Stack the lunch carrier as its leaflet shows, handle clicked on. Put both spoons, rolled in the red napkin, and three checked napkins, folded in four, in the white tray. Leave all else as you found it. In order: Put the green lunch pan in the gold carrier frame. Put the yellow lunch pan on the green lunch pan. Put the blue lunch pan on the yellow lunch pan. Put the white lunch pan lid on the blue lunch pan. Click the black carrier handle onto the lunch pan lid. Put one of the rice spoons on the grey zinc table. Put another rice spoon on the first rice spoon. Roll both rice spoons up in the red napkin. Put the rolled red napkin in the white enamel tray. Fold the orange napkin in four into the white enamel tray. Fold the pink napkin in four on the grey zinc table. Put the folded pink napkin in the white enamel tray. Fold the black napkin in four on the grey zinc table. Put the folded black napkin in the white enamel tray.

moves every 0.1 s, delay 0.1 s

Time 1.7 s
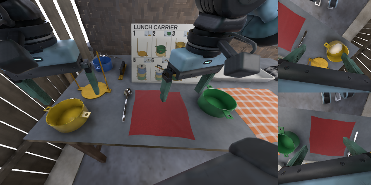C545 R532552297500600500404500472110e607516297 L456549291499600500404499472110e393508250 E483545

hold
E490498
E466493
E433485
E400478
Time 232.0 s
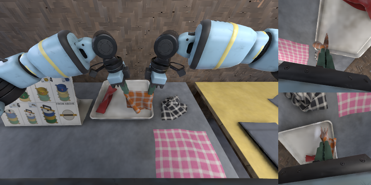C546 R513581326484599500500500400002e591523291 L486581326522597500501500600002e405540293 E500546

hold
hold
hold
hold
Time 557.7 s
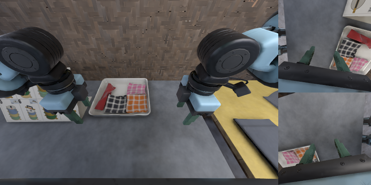C546 R539575293500600500499500400060e614511273 L452575294500600500500500600059e379537275 E500546

done
